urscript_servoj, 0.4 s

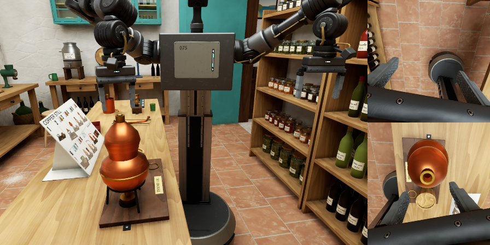R joints 122 26 -122 92 -73 28 -55, 567 -249 365, 1 -1 -100, 46 -89 1, 76. L joints -43 137 44 104 -72 29 142, 498 392 386, 0 0 -100, 0 -100 0, 110. Torso joints 786. Base. Camera 1243 -18 542, -94 -4 -33, -4 100 -1
servoj([2.1376, 0.4485, -2.1247, 1.5990, -1.2735, 0.4899, -0.9679]) # right
rq_move(79) # right
servoj([-0.7466, 2.3879, 0.7705, 1.8178, -1.2640, 0.5069, 2.4766]) # left
rq_move(0) # left
set_torso([0.786])
set_base([0.000, 0.000, 0.0000])

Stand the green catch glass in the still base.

servoj([2.0950, 0.6368, -2.1298, 1.9359, -1.2181, 0.3122, -0.7662]) # right
servoj([-0.7483, 2.3860, 0.7690, 1.8160, -1.2628, 0.5054, 2.4736]) # left
set_base([0.000, 0.000, -0.0005])
